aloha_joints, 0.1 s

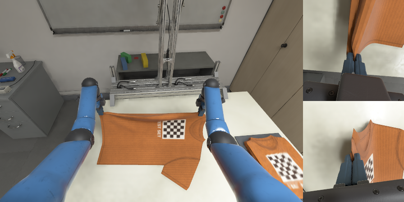R joints 9 47 54 0 -101 -98, 682 -308 209, 0 1 -100, -100 0 0, 6. L joints 10 49 51 0 -100 -100, 689 317 210, 0 0 -100, -100 0 0, 5. Torso joints 714. Base. Head 0 45. Camera 112 0 892, 71 0 -71, 0 -100 0
[0.167, 0.855, 0.882, 0.005, -1.737, -1.740, 0.06, 0.154, 0.821, 0.946, 0.005, -1.770, -1.719, 0.07, 0.714, 0.000, 0.000, 0.000, -0.001, 0.787]

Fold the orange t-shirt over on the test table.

[0.165, 0.848, 0.913, -0.002, -1.751, -1.739, 0.07, 0.151, 0.815, 0.975, -0.003, -1.783, -1.718, 0.08, 0.714, 0.000, 0.000, 0.000, -0.001, 0.787]
